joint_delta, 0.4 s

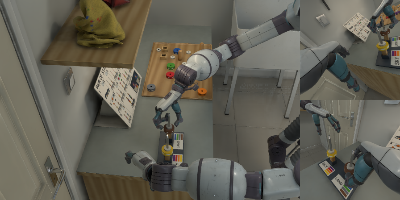R joints 61 18 -60 95 43 -55 41, 685 194 114, -13 42 -90, 89 45 9, 35, tips 21 20 141, 23 96 141, 9 54 92. L joints 65 64 -55 74 118 -48 -61, 766 486 150, 18 -18 -97, -67 70 -26, 119, tips 22 14 152, 30 -130 154, 6 -130 154. Torso joints 525. Base. Camera 598 1230 1225, 12 -73 -67, -99 -13 -4

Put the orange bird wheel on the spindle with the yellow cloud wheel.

R505504504508506491501499t501501498i500499500m500500500 Lm500500500 B500500500
